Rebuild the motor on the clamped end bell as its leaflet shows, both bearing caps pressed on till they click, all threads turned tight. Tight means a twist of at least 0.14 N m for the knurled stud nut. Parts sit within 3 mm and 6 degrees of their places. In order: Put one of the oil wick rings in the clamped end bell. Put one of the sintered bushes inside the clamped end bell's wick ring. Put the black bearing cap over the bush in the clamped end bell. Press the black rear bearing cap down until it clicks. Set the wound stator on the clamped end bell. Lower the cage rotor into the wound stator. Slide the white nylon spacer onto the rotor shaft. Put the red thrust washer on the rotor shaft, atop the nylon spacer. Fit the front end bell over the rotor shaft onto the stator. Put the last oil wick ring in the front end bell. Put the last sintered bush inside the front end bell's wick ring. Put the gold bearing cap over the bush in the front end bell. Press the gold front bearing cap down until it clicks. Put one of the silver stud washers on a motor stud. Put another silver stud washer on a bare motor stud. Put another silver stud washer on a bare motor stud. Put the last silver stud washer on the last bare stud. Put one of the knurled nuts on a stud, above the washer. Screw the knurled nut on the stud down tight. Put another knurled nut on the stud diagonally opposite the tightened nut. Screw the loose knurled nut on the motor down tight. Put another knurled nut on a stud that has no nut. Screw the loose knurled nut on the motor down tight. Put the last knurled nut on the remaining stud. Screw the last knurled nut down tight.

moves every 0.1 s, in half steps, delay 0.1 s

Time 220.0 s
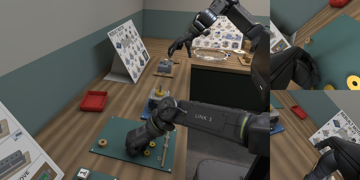C530 R555578465500600500400500510080t513489603i520588605m506590605r492534556l482533550e624523523 L501620352500600500600500502000t514467591i516457592m505464562r492466556l482467550e576553301

Lt501495496i501506496m500500497r500500497l500500498
Lt501494497l501500498
L504498500m500500497l501500498
L502492500m500500497r500500498l501500498
L502488500r500500498
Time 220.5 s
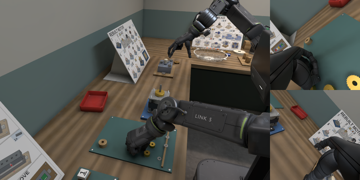C530 R555578465500600500400500510080t513489603i520588605m506590605r492534556l482533550e624523523 L501621352500600500600500502000t514466590i518459591m505464559r492466553l483467548e576553301

L502482500m500500497r500500498l500500498
L502482500r500500498l500500498
Lm500500497r500500498
Lr500500498l500500498
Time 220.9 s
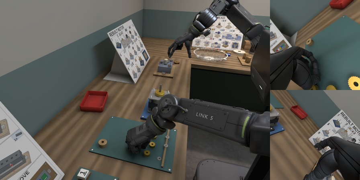C530 R555578465500600500400500510080t513489603i520588605m506590605r492534556l482533550e624523523 L501618352500600500600500502000t514466590i518459591m505464556r492466550l482467545e576553301

Lr500499498l500499498
Lt501497499i499503499m500499498r500499498
Lt500499499i498502499m500499500r500499499
Li498501499m500499501r500499500l500500501
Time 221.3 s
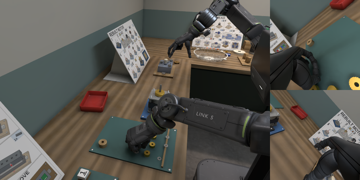C530 R555578465500600500400500510080t513489603i520588605m506590605r492534556l482533550e624523523 L501618352500600500600500502000t514466590i518458591m505463553r492466548l482466543e576553301

Lt500502500i499498500m500500503r500500501
Lt500507500i499490501m500501505r500501505l500501504
Lt500511501i498485501m500500504r500501504
Lt500510501m500500506
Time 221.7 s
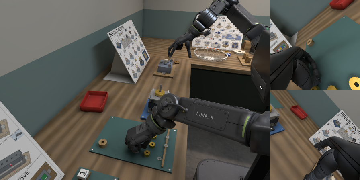C530 R555578465500600500400500510080t513489603i520588605m506590605r492534556l482533550e624523523 L501618352500600500600500502000t514470590i516453591m505464557r492466551l482467546e576553301

Lr500500502
Lt500502500l500500501
Lr500500502
Li500501500r500500502l500500501
L502494498l500500501
L502490496l501500501
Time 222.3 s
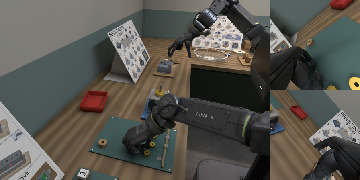C530 R555578465500600500400500510080t513489603i520588605m506590605r492534556l482533550e624523523 L501618352500600500600500502012t514478591i514443592m505463562r492466554l482467548e576553301

L503484494l501500502
L503482494
L503486494l500500501
hold
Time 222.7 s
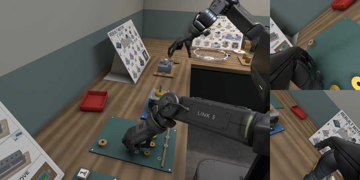C530 R555578465500600500400500510080t513489603i520588605m506590605r492534556l482533550e624523523 L501616351500600500600500502012t514478591i514443592m505463562r492466555l482467550e577553300

hold
hold
L502496498500490500500
L500496496500480500500
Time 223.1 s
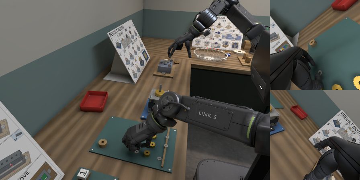C530 R555578465500600500400500510080t513489603i520588605m506590605r492534556l482533550e624523523 L501615351500600500600500502012t514478591i514443592m505463562r492466555l482467550e578553299

L501498494500472500500
L501498492500472500500
L503498494500480500500
hold
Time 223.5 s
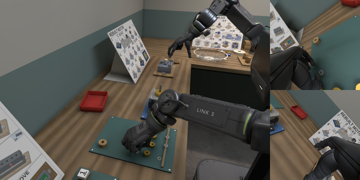C530 R555578465500600500400500510080t513489603i520588605m506590605r492534556l482533550e624523523 L501615350500600500599500516012t514478591i514443592m505463562r492466555l482467550e576552300

hold
hold
hold
L502510504
L501520508
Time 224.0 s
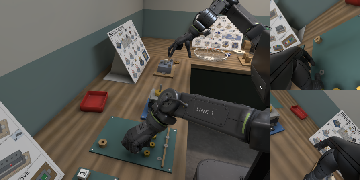C530 R555578465500600500400500510080t513489603i520588605m506590605r492534556l482533550e624523523 L501615349500600500598500519012t514478591i514443592m505463562r492466555l482467550e576552301

L501524508
L499522506
L502518504
L502514502
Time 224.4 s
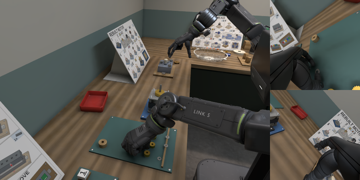C530 R555578465500600500400500510080t513489603i520588605m506590605r492534556l482533550e624523523 L501619351500600500598500519012t514478591i514443592m505463562r492466555l482467550e575553302

hold
L502504500
hold
Li500499500
Lt500497500i500503500
Lt501495500i501505500
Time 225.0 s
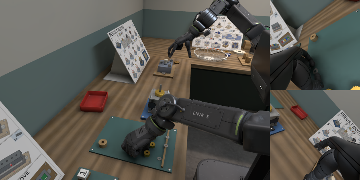C530 R555578465500600500400500510080t513489603i520588605m506590605r492534556l482533550e624523523 L501620351500600500598500519012t514478591i514444591m505463562r492466555l482467550e574554302

hold
Li500504501
Lt500498500i500504501
Li500504501
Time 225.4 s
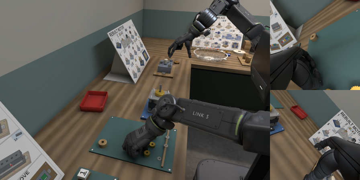C530 R555578465500600500400500510080t513489603i520588605m506590605r492534556l482533550e624523523 L501621351500600500598500519005t515474591i515448591m505463562r492466555l482467550e574554302

Lt500498500i501505500
Lt500502500i500501500
Lt500499499i500502499l500500499
Lt501496497i501504497m500500497r500500498l500500498
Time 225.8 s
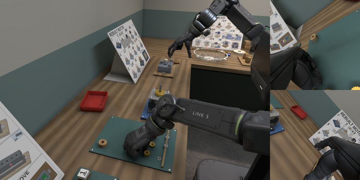C530 R555578465500600500400500510080t513489603i520588605m506590605r492534556l482533550e624523523 L501620351500600500598500519003t515473591i515451592m505463562r492466555l482467550e574554302

Lt501495497i501505497l501500498
L502496500t501494498i501506498r500500497l501500498
L502492500m500500497l501500498
L502486500t500494498r500500498
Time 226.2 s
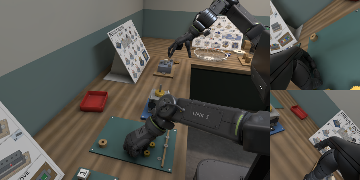C530 R555578465500600500400500510080t513489603i520588605m506590605r492534556l482533550e624523523 L501621351500600500598500519003t515473590i516452591m505463559r492466553l483467548e574554302

L502482500m500500497r500500498l500500498
L502484500
Lm500500498r500500498l500500498
Li501504497m500500498r500500498
